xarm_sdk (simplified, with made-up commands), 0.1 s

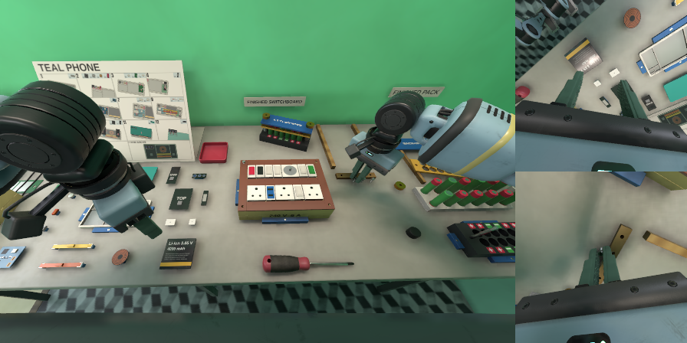R 537 -290 27, 0 0 -100, 80 60 0, 8. L 356 209 125, 0 1 -100, 73 68 0, 55. Base. Head 0 50. Camera 204 0 447, 64 0 -77, 0 -100 0
right.set_servo_cartesian([537.0, -290.4, 27.4, -179.8, -0.2, 126.6])
right.set_gripper_position(65)
left.set_servo_cartesian([356.1, 208.9, 125.1, 179.7, -0.3, 132.9])
left.set_gripper_position(426)
base.move(0.0, 0.0, 0.0)
head.move(0.1, 50.1)

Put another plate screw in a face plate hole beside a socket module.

right.set_servo_cartesian([536.9, -290.4, 27.6, -179.8, -0.2, 126.6])
right.set_gripper_position(0)
left.set_servo_cartesian([356.1, 209.1, 124.9, 179.7, -0.3, 132.9])
head.move(0.1, 50.0)
